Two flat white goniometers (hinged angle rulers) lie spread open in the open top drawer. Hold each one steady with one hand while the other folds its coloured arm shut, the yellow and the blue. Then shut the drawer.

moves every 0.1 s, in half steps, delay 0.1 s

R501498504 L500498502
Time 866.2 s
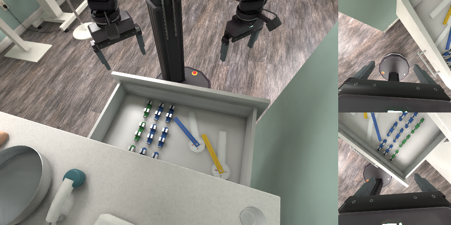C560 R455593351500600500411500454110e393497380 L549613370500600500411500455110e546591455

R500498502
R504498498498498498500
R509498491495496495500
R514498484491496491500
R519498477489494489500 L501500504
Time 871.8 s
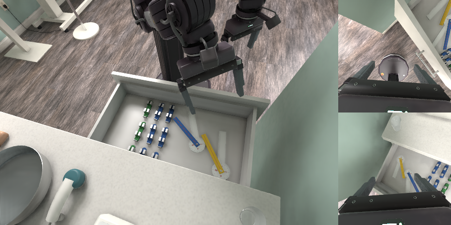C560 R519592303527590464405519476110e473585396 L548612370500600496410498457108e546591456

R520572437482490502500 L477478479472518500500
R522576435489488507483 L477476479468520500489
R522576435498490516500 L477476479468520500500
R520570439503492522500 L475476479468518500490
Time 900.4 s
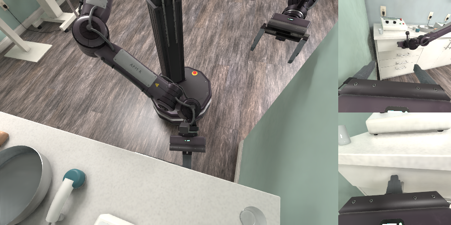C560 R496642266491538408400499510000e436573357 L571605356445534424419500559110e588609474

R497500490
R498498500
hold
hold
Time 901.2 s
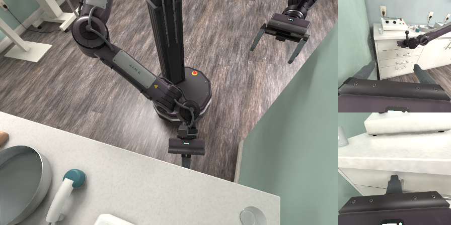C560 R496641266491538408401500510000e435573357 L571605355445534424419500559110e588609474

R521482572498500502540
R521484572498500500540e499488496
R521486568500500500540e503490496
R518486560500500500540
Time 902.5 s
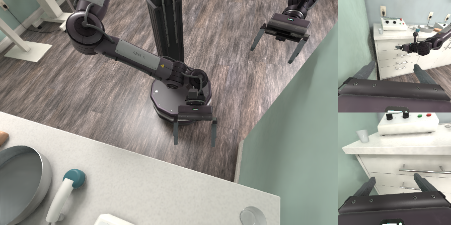C560 R505636292490538408401500510110e433570356 L571605355445534424419500559110e588608474

hold
hold
hold
hold
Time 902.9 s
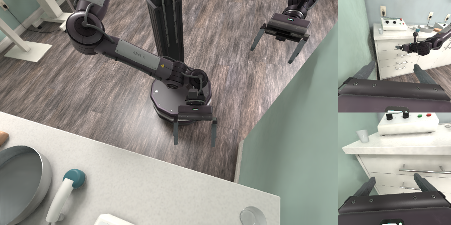C560 R505636292490538408401500510110e433570356 L571605355445534424419500559110e588608474

done
